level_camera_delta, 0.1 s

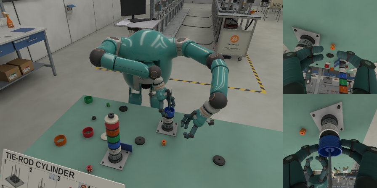R 155 629 799, 37 90 -22, 50 1 87, 49, tips 0 -34 133, 12 31 133, -12 33 134. L 213 650 678, -49 86 12, -9 9 -99, 30, tips 0 24 129, 12 -23 131, -12 -23 131. Base. Camera 746, 0 54 84, 100 -1 0

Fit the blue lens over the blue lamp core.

R500505499500500500485t500506498i500496499m500494499 L500500500500500500501t500500500i500500500m500500500
